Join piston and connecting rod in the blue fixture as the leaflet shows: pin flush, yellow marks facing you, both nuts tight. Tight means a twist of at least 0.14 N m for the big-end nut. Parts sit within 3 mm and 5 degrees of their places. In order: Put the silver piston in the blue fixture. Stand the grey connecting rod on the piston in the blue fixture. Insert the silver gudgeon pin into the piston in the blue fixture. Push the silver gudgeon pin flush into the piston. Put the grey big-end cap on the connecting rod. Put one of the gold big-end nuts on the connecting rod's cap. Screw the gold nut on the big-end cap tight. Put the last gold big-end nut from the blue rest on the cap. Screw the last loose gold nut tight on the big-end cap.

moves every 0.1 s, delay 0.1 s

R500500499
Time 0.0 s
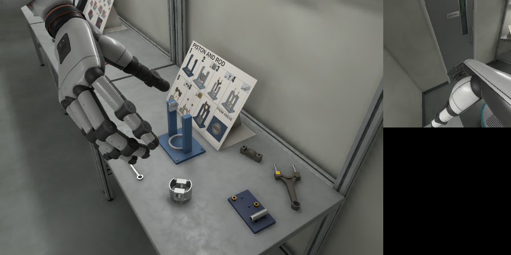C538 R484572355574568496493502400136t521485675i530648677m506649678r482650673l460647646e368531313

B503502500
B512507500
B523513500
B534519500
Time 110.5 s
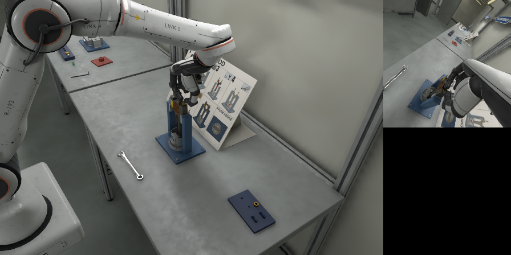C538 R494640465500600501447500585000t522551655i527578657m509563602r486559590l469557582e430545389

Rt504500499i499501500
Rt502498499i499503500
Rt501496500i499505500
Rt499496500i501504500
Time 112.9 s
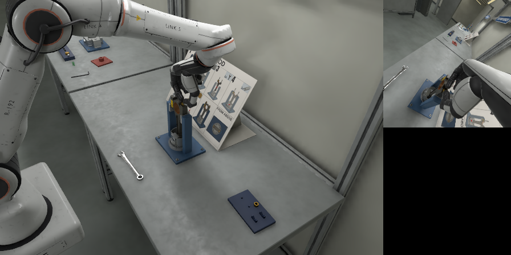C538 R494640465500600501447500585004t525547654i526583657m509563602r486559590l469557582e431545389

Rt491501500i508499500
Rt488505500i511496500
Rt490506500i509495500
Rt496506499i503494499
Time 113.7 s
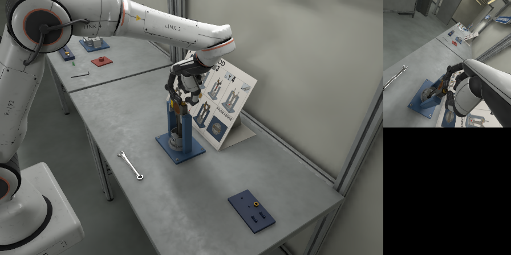C538 R494640465500600501447500585000t513556654i536575657m509563602r486559590l469557582e430545389

Rt506502499i497497498
Ri496497497
Rt507502498i495497497
Rt507503498i495497497
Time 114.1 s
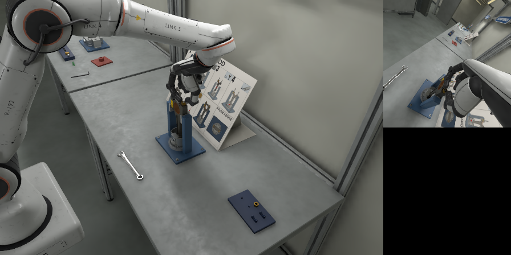C538 R494640465500600501447500585000t517553655i532578657m509563602r486559590l469557582e431545389

Rt507503497i495496497
Rt506504498i496496498
Rt506504498
Rt503500499i499501500
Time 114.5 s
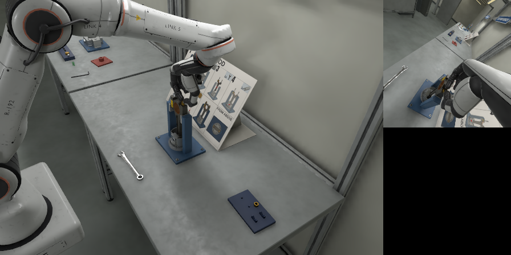C538 R494640465500600501447500585000t524551655i526578657m509563602r486559590l469557582e431545389

Rt502497499i499504500
R499500499t501495499i499505500
Rt498496500i502504500
Rt493499500i507501500
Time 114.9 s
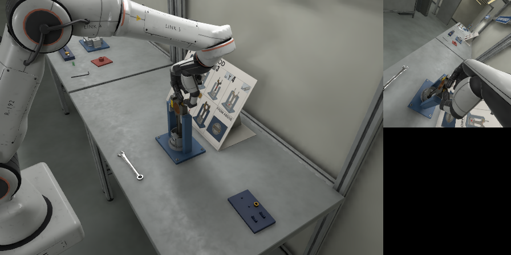C538 R494640465500600501447500585005t524547654i527583657m509563602r486559590l469557582e431545389

Rt488504500i510497500
Rt488506500i510494500
Rt493506500i505494500
Rt500506500i500494499
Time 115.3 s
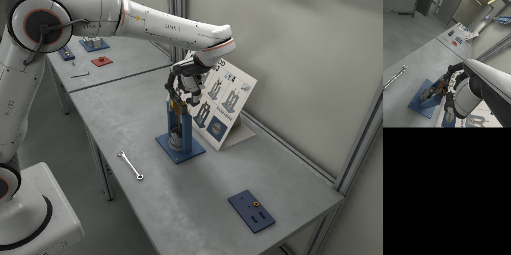C538 R494640465500600501447500585000t511553654i538577657m509563602r486559590l469557582e431545389

Rt505506499i496494498
Rt506506499i496494498
Rt505503499i497497498
Ri496497498
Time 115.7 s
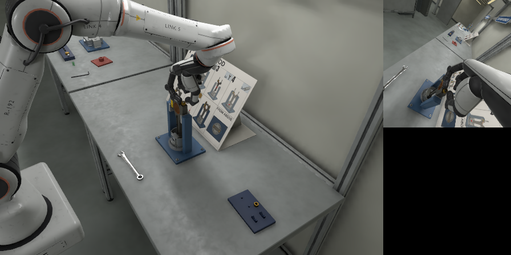C538 R494640465500600501447500585000t514555655i536575657m509563602r486559590l469557582e430545389

Rt506502498
Rt507502498i496497497
Rt508503498i496497497
Rt507503497i495497497
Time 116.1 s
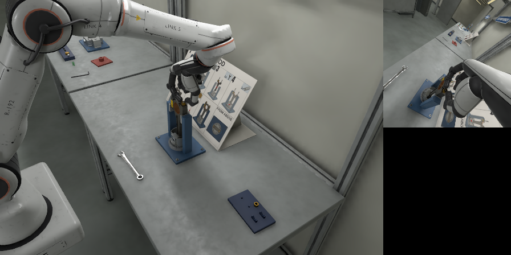C538 R494640465500600501447500585000t519552655i532578657m509563602r486559590l469557582e431545389

Rt507504498i496497498
Rt506504498i497496498
hold
Rt502498499i499502500
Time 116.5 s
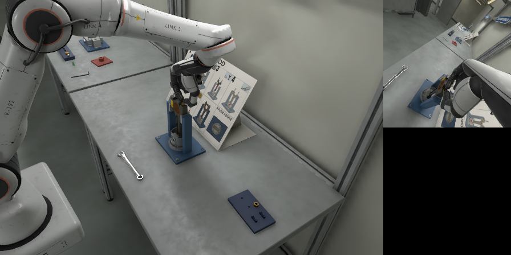C538 R494640465500600501447500585000t524551655i526578657m509563602r486559590l469557582e431545389

Rt501496499i499505500
Rt500496499i500505500
Rt495498500i504503500
Rt490502500i509499500
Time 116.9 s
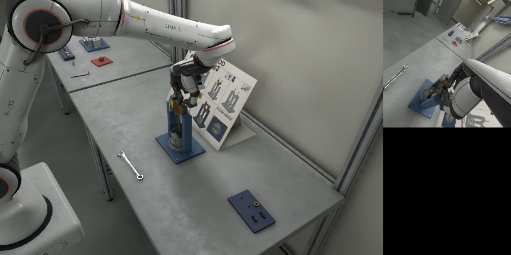C538 R494640465500600501447500585004t524547654i527583657m509563602r486559590l469557582e431545389

Rt488505500i511495500
Rt492506500i508494500
Rt497506500i502494499
Rt503506499i497494498
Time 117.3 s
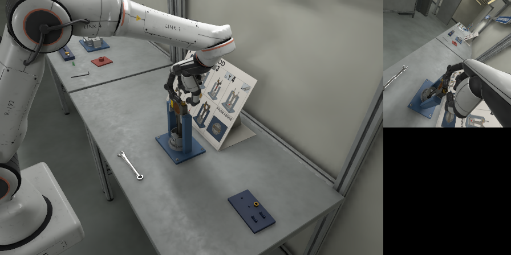C538 R494640465500600501447500585000t512553654i538577656m509563602r486559590l469557582e431545389

Rt505506499i495494498
Rt505504499
Rt505503499
Rt506502499i497497498
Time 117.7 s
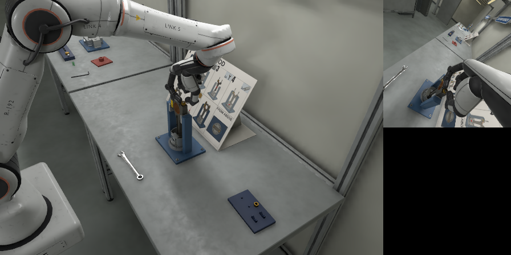C538 R494640465500600501447500585000t514555655i535576657m509563602r486559590l469557582e430545389

Rt507502498i496497498
Rt507502498i495497498
Rt507503497i495497497
Rt507504497i496497497
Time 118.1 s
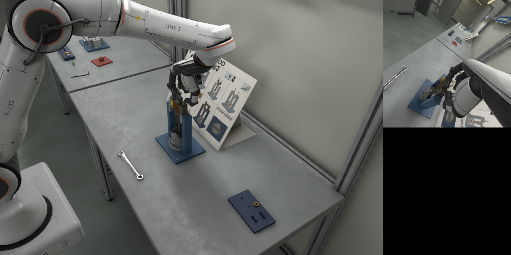C538 R494640465500600501447500585000t520552655i530578657m509563602r486559590l469557582e430545389

Rt507504497i497497497
Ri498496498
Rt502500499i498501500
Rt501497499i499504500
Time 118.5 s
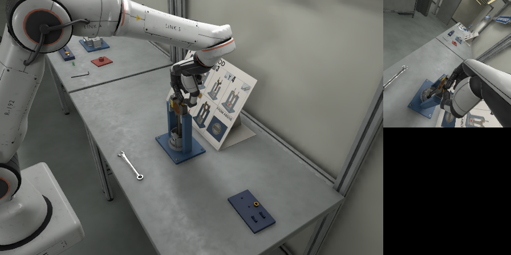C538 R494640465500600501447500585000t525551654i526579656m509563602r486559590l469557582e431545389

Rt500496500i499505500
Rt497496500i502504500
Rt492500500i508500500
Rt488504500i511496500
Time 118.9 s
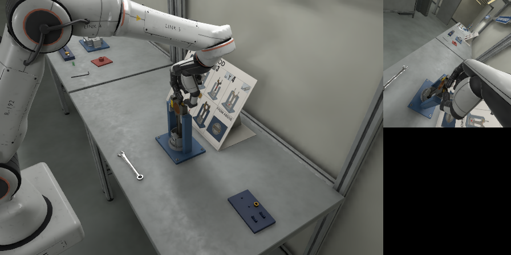C538 R494640465500600501447500585005t521547654i529583657m509563602r486559590l469557582e431545389

Rt489506500i509494500
Rt495506500i504494500
Rt501506499i499494499
Rt505506499i496494498
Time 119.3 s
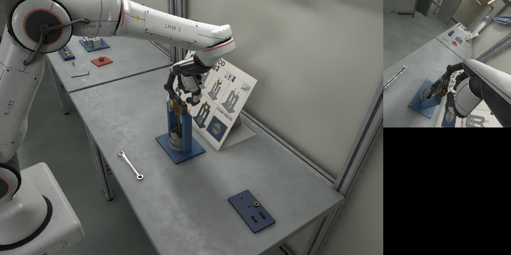C538 R494640465500600501447500585000t513555654i537575656m509563602r486559590l469557582e431545389

Rt506504499i496495498
Ri497497499
Rt506503499i497497498
Rt506503499i496497498
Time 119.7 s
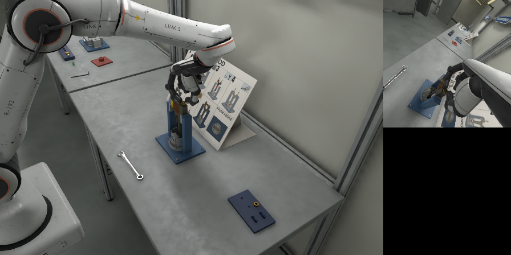C538 R494640465500600501447500585000t515554655i535576657m509563602r486559590l469557582e430545389

Rt507502498i495497497
Rt507503498i495497497
Rt507503498i495497497
Rt507504498
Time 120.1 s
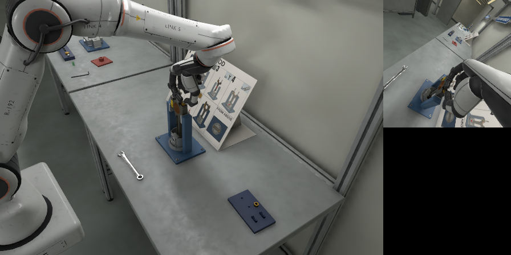C538 R494640465500600501447500585000t520552655i529578657m509563602r486559590l469557582e431545389

Ri498496498
R499500499t504500499i499500500
Rt502498499i499503500
Rt501495499i499505500
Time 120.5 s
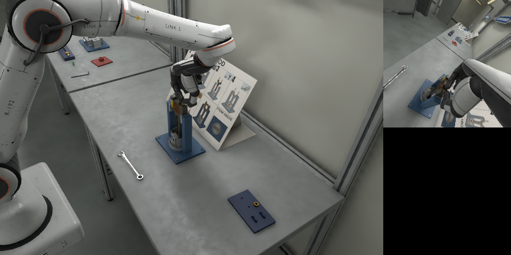C538 R494641465500600501447500585000t525550655i526580657m509563602r486559590l469557582e431545389

Rt499496500i501505500
Rt494498500i505502500
Rt489503500i510498500
Rt488506500i511494500
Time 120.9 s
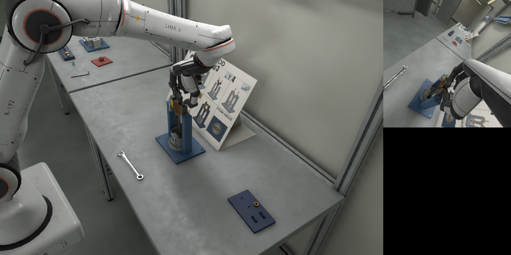C538 R494641465500600501447500585002t516549654i534582657m509563602r486559590l469557582e431545389

Rt492506500i506494500
Rt499506499i501494499
Rt504506499i497494498
Rt505506499i495494498
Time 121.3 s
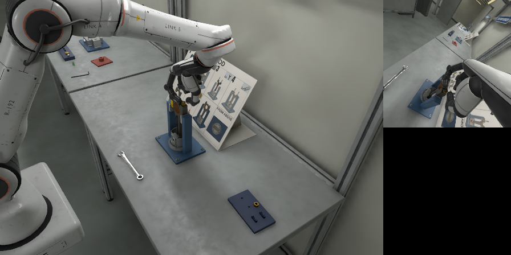C538 R494641465500600501447500585000t513555654i537575656m509563602r486559590l469557582e431545389

Rt505503500
Rt505503499i496497498
Rt506503498
Rt506503498i496497497
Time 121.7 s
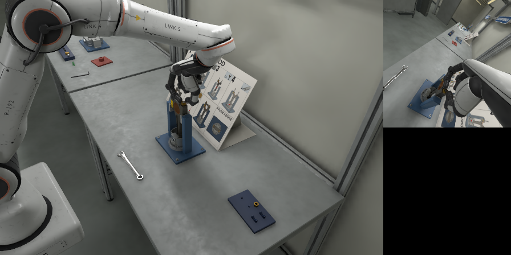C538 R494640465500600501447500585000t516554655i534577657m509563602r486559590l469557582e430545389

Rt507503497i496497497
Rt507503497i495497497
Rt507504498i496497498
Rt507504498i497496498
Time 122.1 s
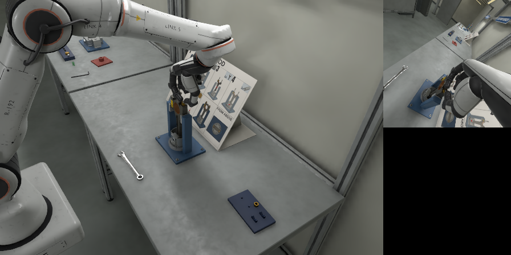C538 R494640465500600501447500585000t521551655i528578657m509563602r486559590l469557582e431545389

hold
Rt503499499i499502500
Rt501496499i499505500
hold
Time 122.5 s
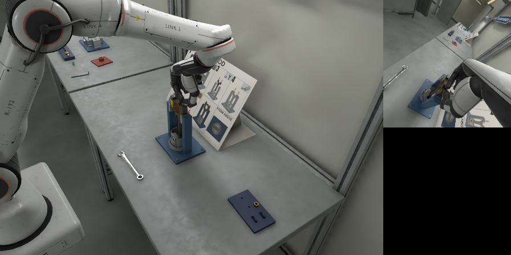C538 R494641465500600501447500585001t525550654i526580657m509563602r486559590l469557582e431545389

Rt495497500i503503500
Rt491501500i509499500
Rt488505500i511496500
Rt490506500i509495500
